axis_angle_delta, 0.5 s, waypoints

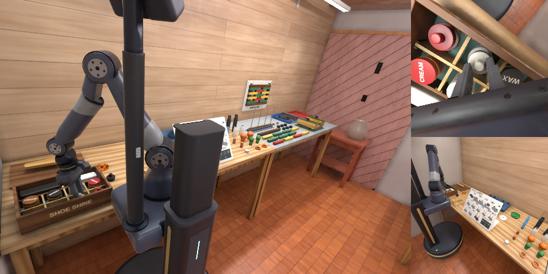R 237 276 75, -10 -14 -99, -80 60 -1, 25. Base. Camera -592 360 688, 69 -61 -39, -62 -78 12

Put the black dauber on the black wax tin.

position: 4.7 -5.5 4.9; rotation: 0.80 -0.55 0.25 3.3; gripper: 3.2
base: 0.0 0.0 0.0
